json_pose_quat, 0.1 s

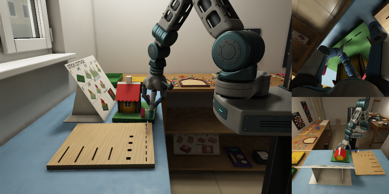R 419 -163 66, 11 -23 -97, 99 -3 12, 0, tips 0 -8 157, 97 0 156, 0 9 157, -98 0 156. Base. Camera 376 774 382, 8 -95 -29, -100 -8 -1
{"arm": {"position": [0.419, -0.163, 0.066], "rotation": [0.123, 0.717, 0.686, -0.039], "gripper": 0.000, "thumb": [0.000, -0.008, 0.157], "index": [0.097, 0.000, 0.156], "middle": [0.000, 0.009, 0.157], "ring": [-0.098, 0.000, 0.156]}, "base": [0.000, 0.000, 0.000]}

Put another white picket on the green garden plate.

{"arm": {"position": [0.419, -0.163, 0.065], "gripper": 0.004, "thumb": [0.000, -0.012, 0.156], "index": [0.098, 0.000, 0.156], "middle": [0.000, 0.012, 0.156]}}
